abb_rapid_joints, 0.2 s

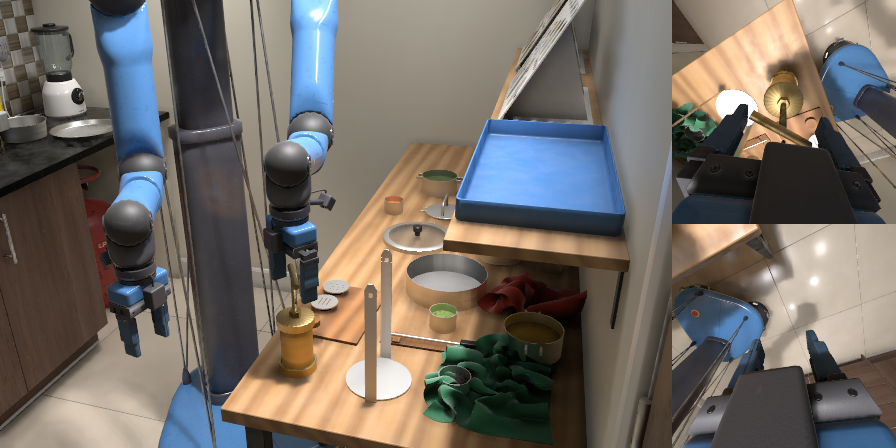R joints 20 -2 103 0 -101 -48, 399 -332 104, 0 0 -100, 47 -88 0, 59. L joints -36 26 79 0 -104 -51, 490 -86 180, 0 -1 -100, -100 -5 0, 94. Torso joints 765. Base. Camera 1388 -537 740, -78 47 -41, 53 85 -2
T_ROB_R: MoveAbsJ [19.9,-2.5,103.2,-0.2,-100.9,-48.3], vmax, fine, tool0;
T_ROB_R: g_MoveTo 58.7;
T_ROB_L: MoveAbsJ [-36.2,25.7,79.0,0.2,-104.4,-50.7], vmax, fine, tool0;
T_ROB_L: g_MoveTo 93.8;
Set_torso [764.7];
Set_base [0.0,0.0,0.0];

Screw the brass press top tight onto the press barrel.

T_ROB_L: MoveAbsJ [-36.3,25.8,79.2,0.0,-104.6,-21.9], vmax, fine, tool0;
Set_base [0.0,-0.1,0.0];
